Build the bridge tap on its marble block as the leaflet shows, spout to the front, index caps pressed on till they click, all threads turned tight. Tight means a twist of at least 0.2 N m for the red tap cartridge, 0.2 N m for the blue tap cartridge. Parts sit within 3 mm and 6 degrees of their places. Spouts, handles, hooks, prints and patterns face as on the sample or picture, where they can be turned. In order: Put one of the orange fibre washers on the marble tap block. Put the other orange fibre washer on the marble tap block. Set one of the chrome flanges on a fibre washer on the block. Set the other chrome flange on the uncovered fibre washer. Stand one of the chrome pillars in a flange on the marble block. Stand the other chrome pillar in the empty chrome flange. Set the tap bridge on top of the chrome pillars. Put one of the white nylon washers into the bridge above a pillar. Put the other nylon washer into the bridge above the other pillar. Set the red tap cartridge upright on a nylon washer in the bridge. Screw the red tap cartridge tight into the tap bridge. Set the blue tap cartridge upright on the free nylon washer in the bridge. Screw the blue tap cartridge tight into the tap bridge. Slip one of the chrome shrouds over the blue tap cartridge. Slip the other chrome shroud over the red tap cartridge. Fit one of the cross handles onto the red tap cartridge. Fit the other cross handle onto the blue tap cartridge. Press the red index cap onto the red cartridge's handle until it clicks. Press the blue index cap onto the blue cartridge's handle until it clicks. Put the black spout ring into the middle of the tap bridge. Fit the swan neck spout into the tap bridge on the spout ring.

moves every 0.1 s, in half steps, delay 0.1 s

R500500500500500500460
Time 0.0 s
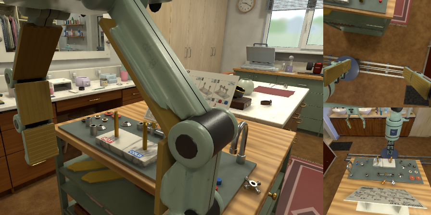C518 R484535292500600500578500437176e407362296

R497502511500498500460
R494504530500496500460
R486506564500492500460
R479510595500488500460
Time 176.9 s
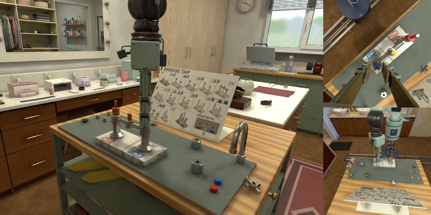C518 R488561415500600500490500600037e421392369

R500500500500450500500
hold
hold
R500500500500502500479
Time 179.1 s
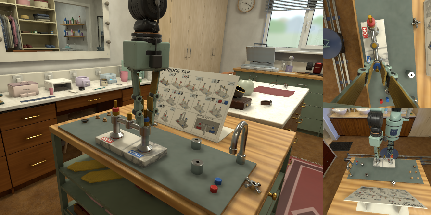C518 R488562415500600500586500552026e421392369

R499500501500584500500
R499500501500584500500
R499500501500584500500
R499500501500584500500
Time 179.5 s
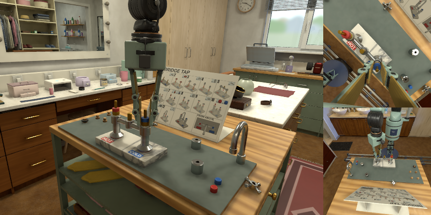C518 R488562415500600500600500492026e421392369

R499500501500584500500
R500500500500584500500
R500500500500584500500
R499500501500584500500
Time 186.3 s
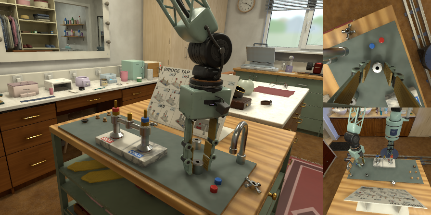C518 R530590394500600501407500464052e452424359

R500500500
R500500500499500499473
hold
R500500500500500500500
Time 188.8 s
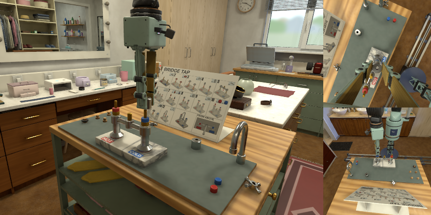C518 R488547415500600500459500409036e414383365

hold
R500500500501500499500
hold
hold
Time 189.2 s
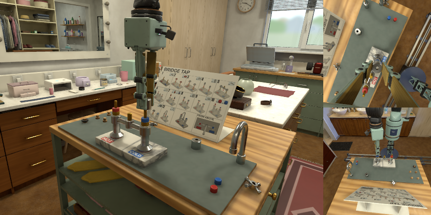C518 R488547415500600501459501409036e415384365

R499512499
R497526500
R500536500
R500536500
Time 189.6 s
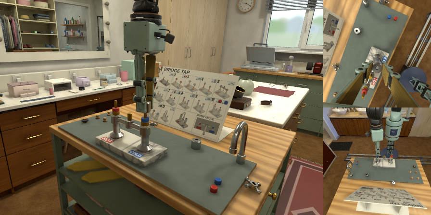C518 R488550415500600501459501409036e416385366

R500528500
R500522500
R500518500
R499522499
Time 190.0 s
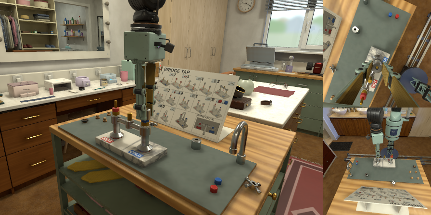C518 R488556415500600501459501409036e418388367

R499524499
R500526500
R500520500
R500514500499500501513
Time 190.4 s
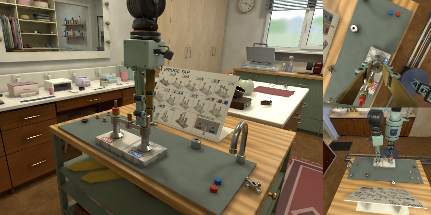C518 R488561415500600501459501409036e420390369

hold
hold
hold
hold
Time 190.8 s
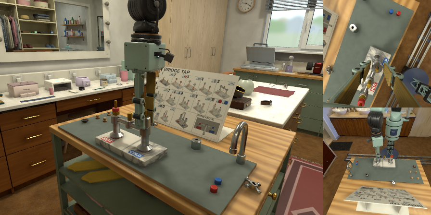C518 R488562415500600500459500409049e421392369

hold
R500484500
R501464501
R509432503500496500503
R523412508500490500500
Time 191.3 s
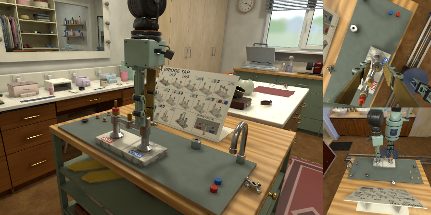C518 R488559415500600500459500409049e420390368

R551414518500480500500
R582434530500472500500
R604466538499466501500
R610492538499464501500
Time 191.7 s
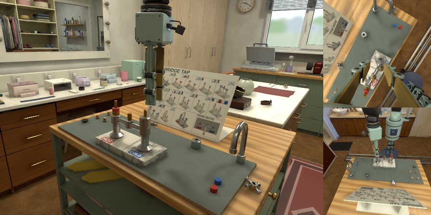C518 R498542419500600501472501404052e418387366

R610526538501462499500
R600558537503460497500
R582584530501460496500
R564602522501462496500
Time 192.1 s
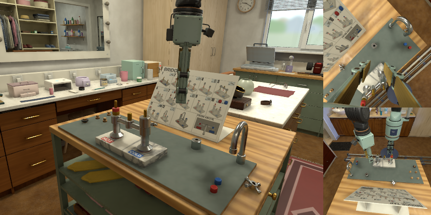C518 R520545427498600500499500400052e433406371

R553610517503466494500
R544610514503468494500
R534598513503472494500
R526580511504480496500
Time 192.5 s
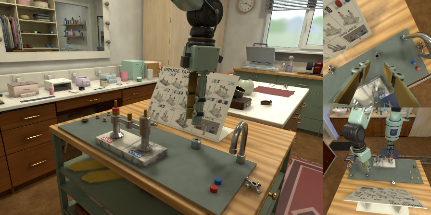C518 R531566431498600499525499403052e444426377

R517554505504488496500
R510536504501494496500
R503516503
hold
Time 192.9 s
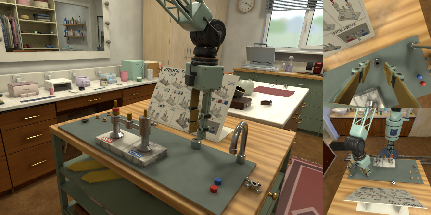C518 R535579432499600500535500406052e448436379

R500500497501500499500
hold
hold
R501510501
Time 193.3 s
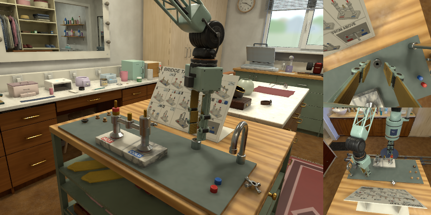C518 R535579432500600500535500407052e448436379

R501520501
R500536500
R500540500
R500536500
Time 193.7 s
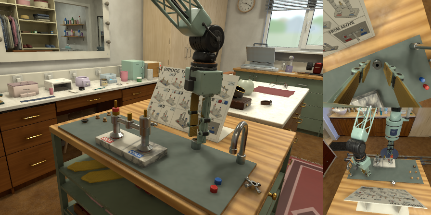C518 R535583432500600500535500406052e449438379

R500526500
R500514500
R500510500
hold
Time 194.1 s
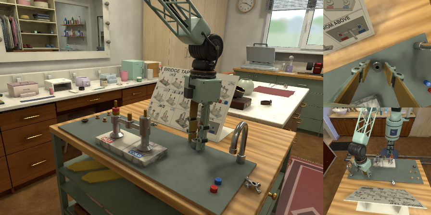C518 R535589432500600500535500406052e450442380

hold
R500500500500500500473
hold
hold
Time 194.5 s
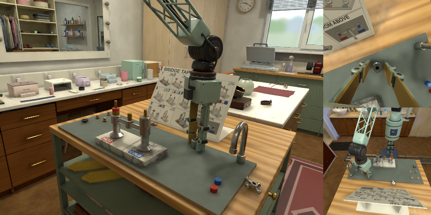C518 R535590432500600500535500406051e450442380

hold
hold
hold
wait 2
R500480500
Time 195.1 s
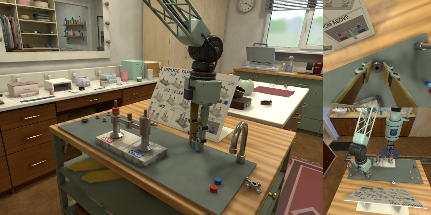C518 R535590432500600500535500406036e451442380

R497456500
R486422500500496500500
R468404502500494500500
R434408506499488501500
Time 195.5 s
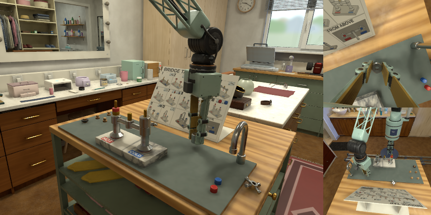C518 R534582432501600501536500407036e448436379

R405428510499482501500
R387446512497478503500
R380450510496476504500
R380454510497476506500
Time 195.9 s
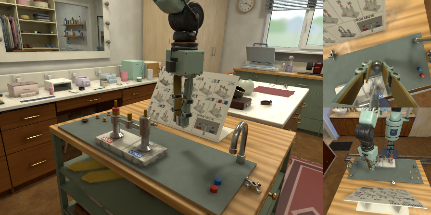C518 R517565434502600501547500412036e435413378

R379456512497476506500
R381454512497476506500
R381454512497476506500
R380454510497478506500
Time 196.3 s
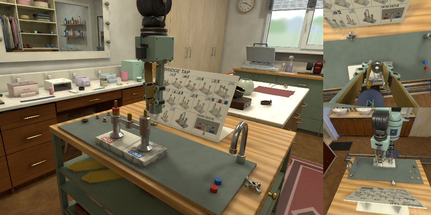C518 R491556436503600501562499421036e418396379

R383458510499478504500
R396466511499480504500
R414478510497482506500
R442494506497488506500
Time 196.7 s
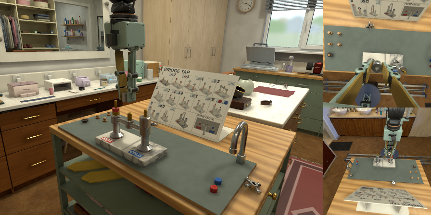C518 R467547438503600501573499432036e402382378

R469506504497494506500
R489510500
R497506500500498503500
R500500500
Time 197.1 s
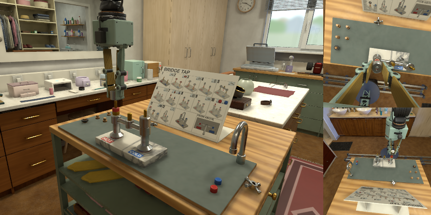C518 R459547439500600499577499436036e398380379

hold
R500502500
R500512500
R500524500
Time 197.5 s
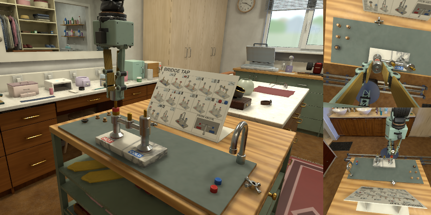C518 R459547439500600500578500437036e399380379

R500534500
R500536500
R500528500
R500522500
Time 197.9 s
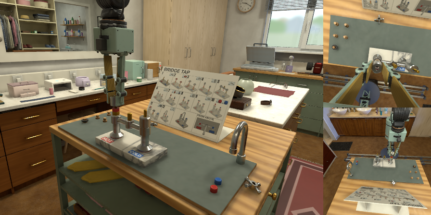C518 R459553439500600500578500437036e401383381

R500518500
R500520500
R500526500
R500528500
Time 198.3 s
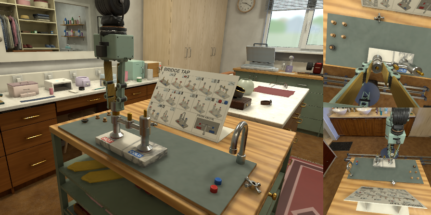C518 R459558439500600500578500437036e403386383

R500522500
R500512500500500500513
hold
hold
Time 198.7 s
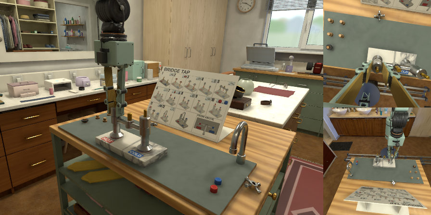C518 R459562439500600500578500437036e405388385

R500500500
hold
hold
R500484500
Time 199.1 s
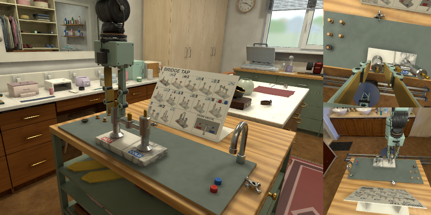C518 R459563439500600500578500437049e405388385

R504472504500500500523
R519476529500498500500
R538500558499496501500
R553526581496494502500
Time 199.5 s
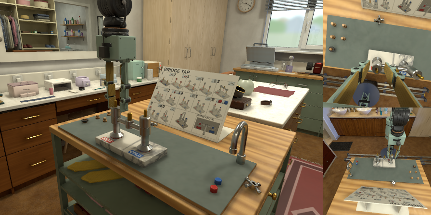C518 R462558443500600500578500438062e404387384

R559540589496494502500
R559548592497494500500
R562550592499494499500
R562550592500494497500
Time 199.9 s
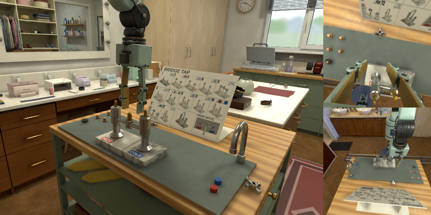C518 R473566461497600495581499441072e411404396

R561550590500494497500
R559550589500494497500
R558550587503494497500
R550548575503494497500
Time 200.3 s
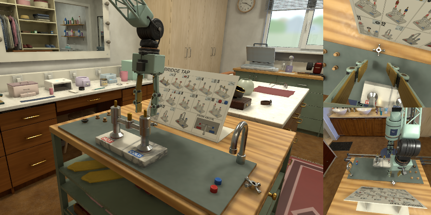C518 R486576480497600492583498444072e419429409

R538544558503496497500
R524534536
R513524518504498496500
R507512507
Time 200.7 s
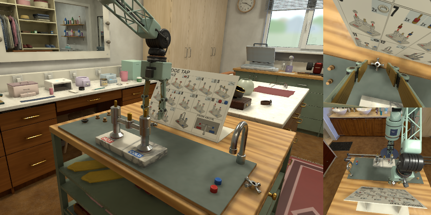C518 R493583490497600492584498446072e424450417

R503506503
hold
hold
R499502501498498496500
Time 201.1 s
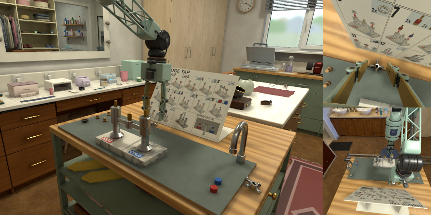C518 R493585491498600493585498447072e424451417

R497508503494496492500
R496516504490494488500
R496526504488494486500
R497528500493496490500
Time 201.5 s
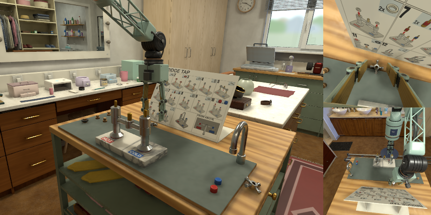C518 R493587492504599489586491450072e421451419

R500526497497498494500
R503518497
R500510500
R500504500
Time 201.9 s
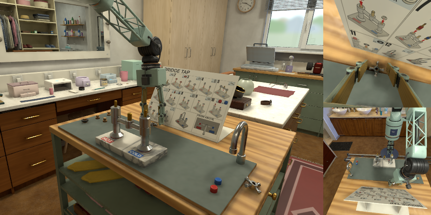C518 R493592491508599486586487451072e420454421

R500500500500500500474
R500500500
hold
hold
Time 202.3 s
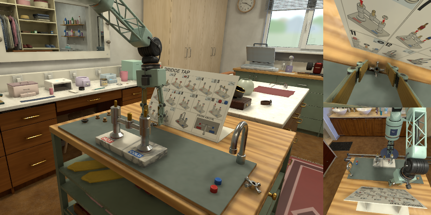C518 R493592491508599486586486451062e420454422

hold
hold
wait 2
R500484500
R500462500
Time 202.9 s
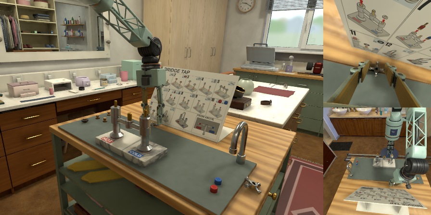C518 R493592491508599486586486451057e420454422

R500428500
R498406496
R488392483501502501500
R479396467504504501500
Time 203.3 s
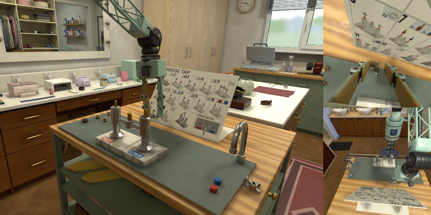C518 R493579491508599487586486451057e418445419

R466418449507504501500
R457444435510506501500
R453458425510508501500
R448456418510508501500
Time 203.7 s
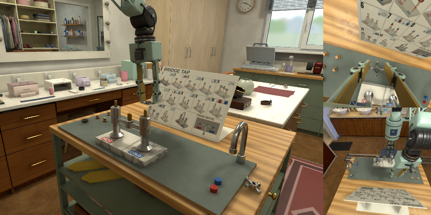C518 R486562481510599493585488448057e412419409

R442456413511508503500
R439458410511508503500
R441456408511508503500
R442458410511508503500
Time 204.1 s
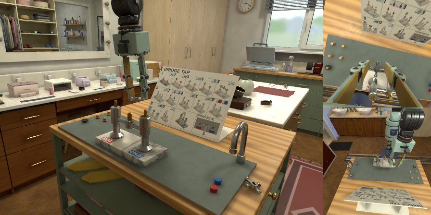C518 R475553463511599504581493443057e404394392

R447462417511506503500
R454474429509506503500
R466488446504506504500
R478502468502504504500
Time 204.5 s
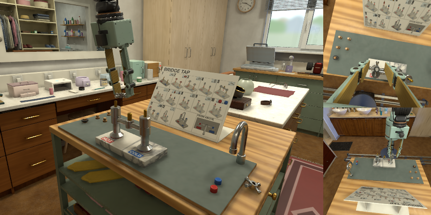C518 R463545445513598514579498438057e395376376

R491508486
hold
hold
hold
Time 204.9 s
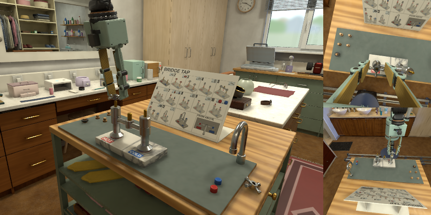C518 R460546441512598514577500437057e394374373

R501506499
R501512499
R500516500501500499500
R500516500
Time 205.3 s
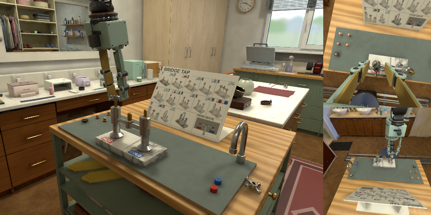C518 R460547440511598514577500437057e395375374

R499522499
R500530500
R500538500
R500534500
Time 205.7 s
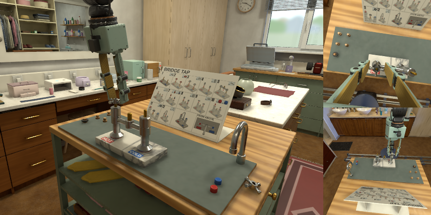C518 R460550441512598515577500437057e396377375

R500522500
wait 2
R500508500
R500502500500500500513
hold
